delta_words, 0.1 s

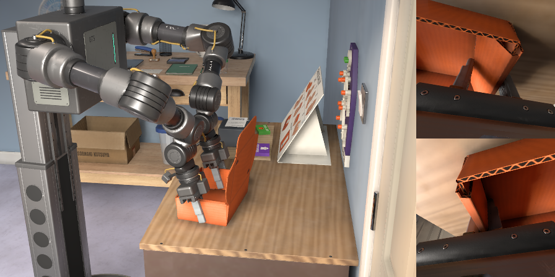R -30 767 1356, 28 96 -10, 34 0 94, 9. L 33 752 1559, 27 96 -11, 34 1 94, 42. Base. Camera 785, -1 36 93, 100 2 0

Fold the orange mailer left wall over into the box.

R down 6 away 1 tipaway 0 close 2 L right 4 down 10 away 6 tipaway 1 close 1 B500500500
